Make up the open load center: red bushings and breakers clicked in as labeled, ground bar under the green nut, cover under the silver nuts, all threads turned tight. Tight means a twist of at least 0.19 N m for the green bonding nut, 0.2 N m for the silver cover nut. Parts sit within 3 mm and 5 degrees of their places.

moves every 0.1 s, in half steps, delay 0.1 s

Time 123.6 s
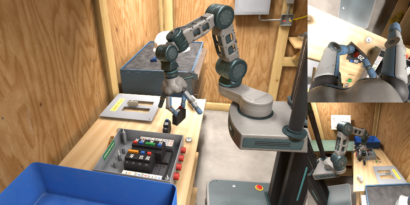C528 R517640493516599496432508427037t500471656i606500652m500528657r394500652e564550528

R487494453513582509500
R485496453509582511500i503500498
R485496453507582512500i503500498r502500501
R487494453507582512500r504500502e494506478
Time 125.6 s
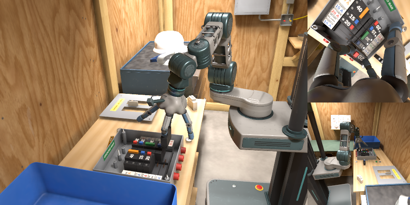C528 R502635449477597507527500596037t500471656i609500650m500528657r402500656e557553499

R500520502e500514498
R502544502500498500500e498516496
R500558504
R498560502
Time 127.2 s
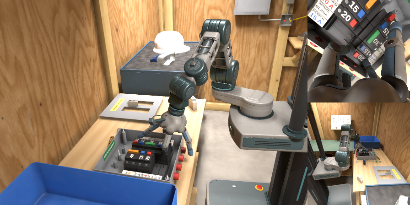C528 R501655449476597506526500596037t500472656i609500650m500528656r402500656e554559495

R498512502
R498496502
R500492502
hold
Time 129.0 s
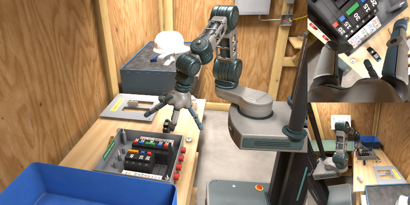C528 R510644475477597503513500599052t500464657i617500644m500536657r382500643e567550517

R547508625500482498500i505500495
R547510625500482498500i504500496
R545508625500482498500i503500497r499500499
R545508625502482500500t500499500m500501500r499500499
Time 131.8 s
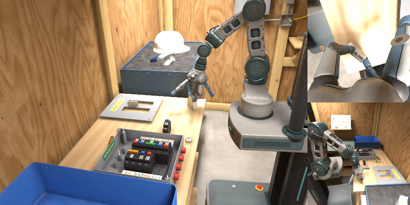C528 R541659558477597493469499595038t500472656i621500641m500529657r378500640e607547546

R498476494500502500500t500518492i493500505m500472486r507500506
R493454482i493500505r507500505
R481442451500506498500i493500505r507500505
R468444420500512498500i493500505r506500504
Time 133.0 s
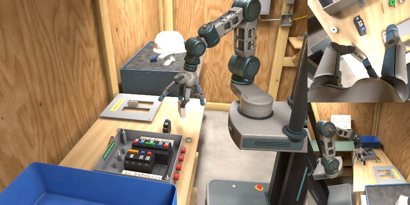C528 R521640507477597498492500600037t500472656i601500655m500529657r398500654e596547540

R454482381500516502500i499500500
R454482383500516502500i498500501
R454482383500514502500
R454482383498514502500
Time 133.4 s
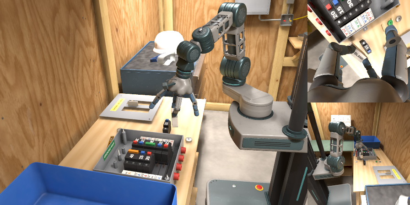C528 R511636482477597502504499600037t500472656i599500655m500529657r402500656e578549528

R454482383498514502500
R454482383500516502500
R454482381500516502500
R454486381500514502500
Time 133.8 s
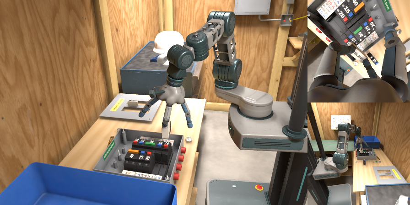C528 R500632456477597504516499599037t500472656i598500656m500529657r402500656e562554509

R456496389500512502500
R463508400500512502500
R475520432500508502500e469536424
R488528465500504502500
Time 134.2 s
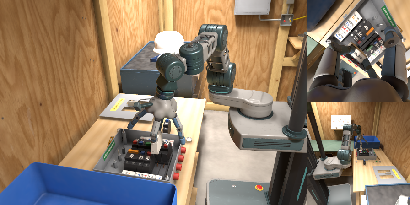C528 R491632433478597507525499597037t500472656i598500656m500529657r402500656e549561485

R495520490
hold
R500500500
hold
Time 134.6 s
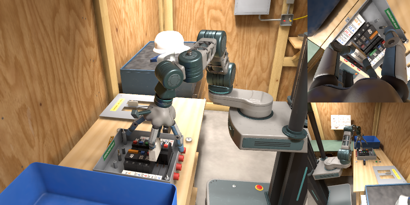C528 R490635431478597507526499596037t500472656i598500656m500529657r402500656e547565480

R500504502
R500522502498500502500
R500542502t500517493i499500500m500471485r500500499
R500558504
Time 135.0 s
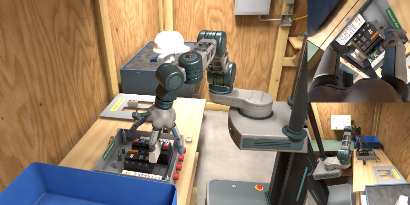C528 R490639431477597507526500596037t500472656i598500656m500529657r402500656e548565481

R498562502
R496554502
R496540502
R498530502
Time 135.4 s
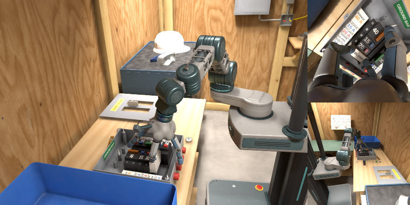C528 R490651432477597507526500596037t500472656i597500656m500529657r402500655e547570481

R500522500
R500518502
R500516500
R500518500
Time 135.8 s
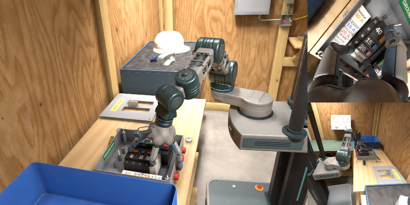C528 R490655432476597506527500596037t500472656i597500656m500529656r402500655e546572481

R498524500
R498528500t500518492m500473487r500500501
R498534500
hold
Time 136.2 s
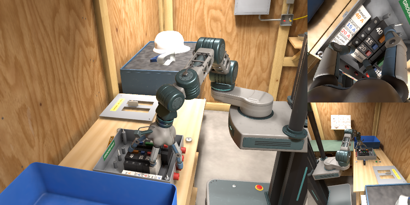C528 R490655431476597506527501596037t500473656i597500656m500529656r402500656e546572481

R498530502
R498514502
R500498502
R500494502
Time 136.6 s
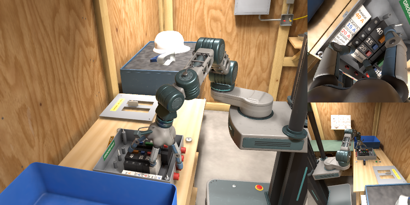C528 R490655431476597506526500596037t500473656i597500656m500529656r402500656e546572481

R500494502
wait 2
Rt500509496m500485494
R500498500t500500499m500500499
R500496500t500498500m500502500
R500490500t500496500m500504500
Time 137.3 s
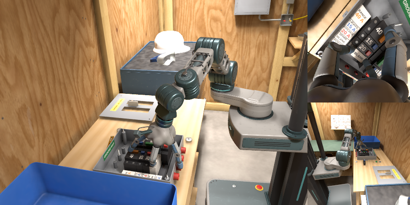C528 R490655431477597506526500596040t500471656i597500656m500530657r402500656e546572481

R500472504m500504500
R503454512m500503500
R509446541t500497500i513500493r487500493
R515452571t500497501i518500490m500502501r485500491
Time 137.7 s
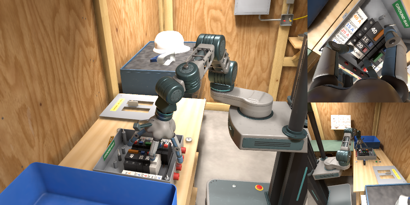C528 R490647433476597506526500597047t500467656i597500656m500534657r402500656e547569483

R523472601t500497501i520500488r485500491
R526496614i516500489r485500489
R526512620i510500492m500501500
R526520620t500499500i507500494m500501500
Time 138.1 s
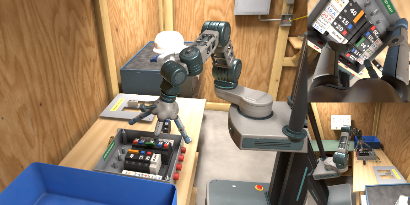C528 R495643456476597506526501596052t500464657i618500643m500536658r384500645e555561499

R526522620t500499500i504500496r494500495
R526520618500498500500e551482571
R526518612e550486563
R525518602i501500499
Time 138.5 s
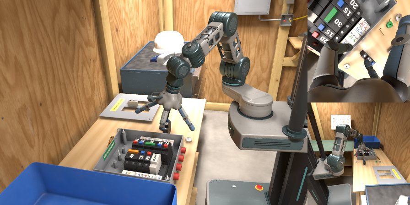C528 R501648481476597506525501597054t500463657i623500639m500536657r377500639e566556516

R517514577
R510508551
R504504528
hold
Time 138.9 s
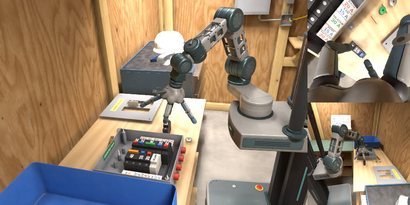C528 R504650496476597506525501597054t500463657i624500638m500536657r376500638e574553525

hold
R500500498
hold
hold
R498516498502498498500
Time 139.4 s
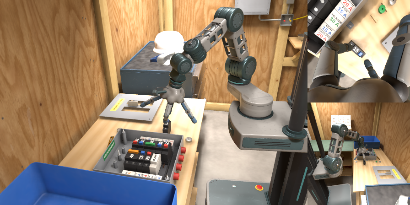C528 R504650497476597506525501597054t500463657i624500638m500536657r376500638e574553526

R496534498
R496538500
R498532502t500506500m500494500
R498518502t500512500m500488500
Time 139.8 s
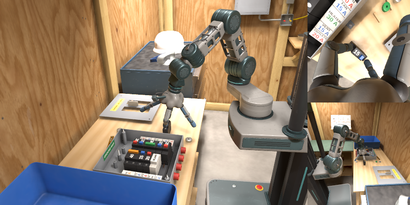C528 R504657496477597506525499597054t500463657i624500638m500536657r376500638e571555524

R498508500t500512500m500488500
R500502500t500503499i499500501m500495498
Rt500508496i495500504m500484493r502500502
Rt500515492i493500506m500473486r506500505
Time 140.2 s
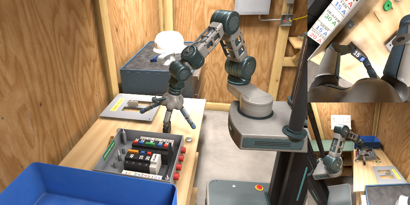C528 R503658497477597506525500597040t500471658i624500638m500530658r376500638e570555523

Rt500519490m500471484r507500506
R500496500t500519491i493500505m500470485r507500506
R500476498i493500505r507500505
R500452496i493500505r507500505
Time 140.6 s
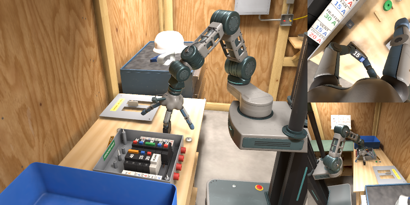C528 R503658497477597506525499597037t500472656i616500645m500529657r383500645e570555523

R499428482i493500505r507500505
R495412464i493500505m500470484r507500505
R493418434i493500504r507500505
R492436410i493500504
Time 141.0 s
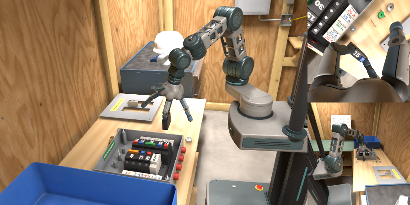C528 R503642491476597506525500597037t500472656i608500650m500529657r391500650e573552525

R488460393i492500504r502500501
R488478385502502500500i493500504r497500498e455522427
R490488382e454528417
R490490380i497500502r500500499
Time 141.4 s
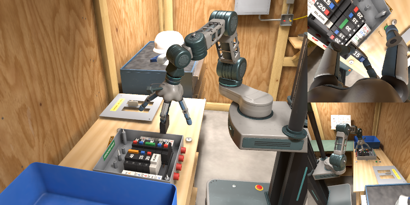C528 R500634468477597507525499597037t500472656i600500655m500529657r393500652e565554514

R488492383
R488494385500500500500
R490498390r506500503
R493502402r508500504
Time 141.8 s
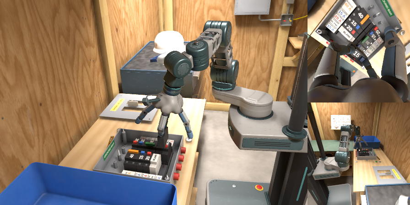C528 R498632443478597507526499597037t500472656i598500656m500529657r395500652e556560495

R495510430
R497516460
R497510484
hold
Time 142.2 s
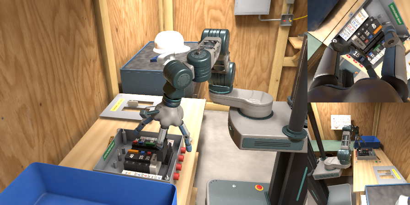C528 R497635429478597508526498597037t500472656i598500656m500529657r402500655e551564481

hold
hold
hold
R500522500
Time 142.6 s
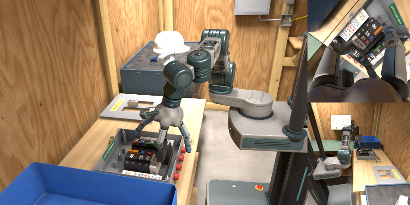C528 R497635429477597507526499597037t500472656i598500656m500529657r402500655e551564480

R500544502498502500500
R498560504
R498562502
R498554500
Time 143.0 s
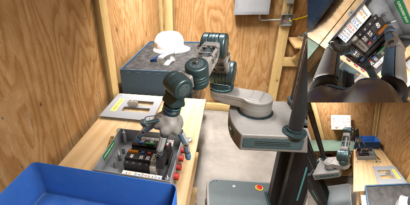C528 R496645430477597507527499596037t500472656i598500656m500529657r402500655e550568481

R496540502
R498530504
R500522502
R500518500
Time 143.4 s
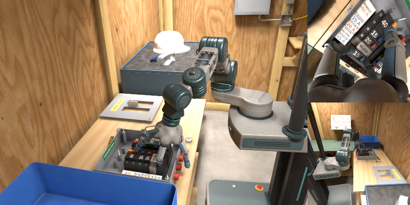C528 R496654430477597507527499596037t500472656i598500656m500529657r402500655e550571481

R500514500
R500520500
R500526500
R500530500
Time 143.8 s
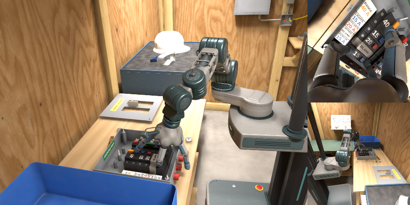C528 R496655430477597506527500596037t500472656i598500656m500529656r402500655e549572481

R500534500
hold
R500532502
R500514502
R500498502
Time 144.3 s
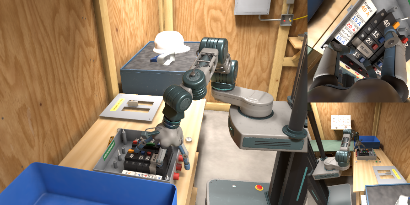C528 R496655430477597506527500596037t500473656i598500656m500529656r402500655e549572481

R500494502
hold
hold
R500498500t500514494m500477490
R500500500t500505498m500492497
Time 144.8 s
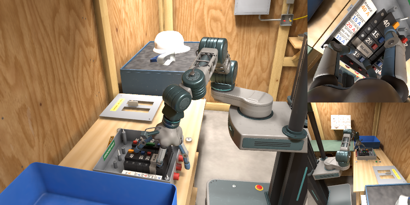C528 R496655430477597507526500596038t500472656i598500656m500529657r402500655e549572481

R500498500t500499500m500501500
R500492500t500497500m500503500
R500478500t500496500m500504500
R500462500
R500460500t500497500i509500495m500503500r491500496
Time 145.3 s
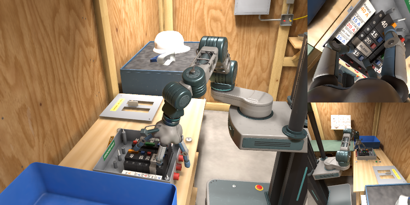C528 R496651430477597507526500596045t500468656i598500656m500532657r402500655e549571481

R500466500t500497501i515500491r485500492
R502480500t500497501i519500488m500502501r485500491
Ri514500490m500502501r487500491
Ri513500490r489500492
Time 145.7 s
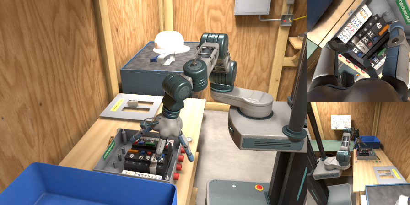C528 R496645430477597506526500596051t500465657i613500647m500535657r388500648e550568482

Ri509500493m500501500r490500492
Rt500499500m500501500r493500494
Rt500491503i499500501m500509502r500500499
Rt500473505i487500509m500527505r511500508
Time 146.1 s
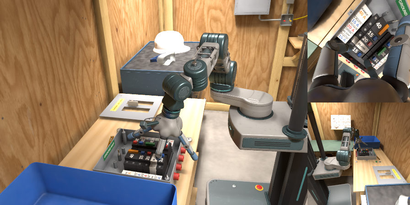C528 R496645430477597507527500596053t500464657i623500639m500536658r378500640e550568482

Rt500456503i477500516m500544503r522500515
Rt500456498i474500515m500547498r525500515
Rt500467495i481500511m500536495r520500511
Ri489500505
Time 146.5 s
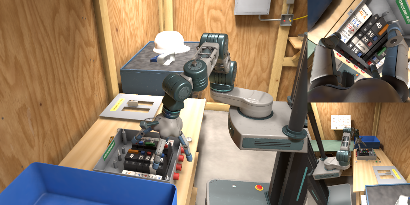C528 R496645430477597507526500596143t500418661i601500654m500580661r399500654e550568482

Rr505500502
Rm500503499
R500496500
R500478500
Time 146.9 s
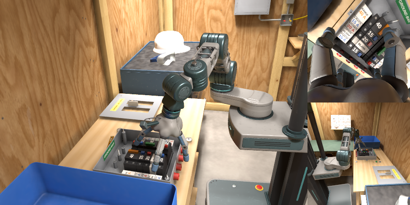C528 R496645430477597507526500596160t500407658i594500657m500593658r407500657e550568482

R500456500
R500436500
R500426500
R500436500
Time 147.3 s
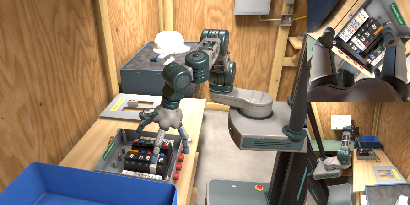C528 R496635430477597506526500596160t500407658i593500657m500593658r407500657e550565482

R500456500
R500478500
hold
hold
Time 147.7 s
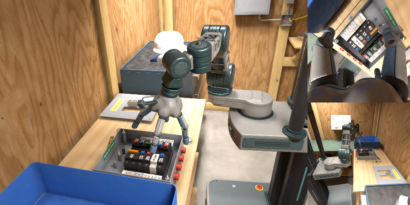C528 R496627430477597506526500596160t500407658i593500657m500593658r407500657e551561480

hold
R500496500
R500484500e500490498
R500476500e500480498
R500478502e500478500
